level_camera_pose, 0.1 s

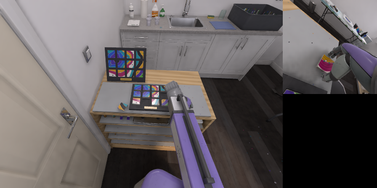R 290 711 484, 0 100 0, 99 0 -14, 62, tips 15 9 122, 24 86 123, 6 86 123, -8 31 78, -18 32 70. Base. Camera 751, 0 76 65, 100 0 0
R572678371500600500599500486062t500500500i500500500m500500500r500500500l500500500 B500500500

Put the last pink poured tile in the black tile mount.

R573680371500600500599500486062m500501500r500500499
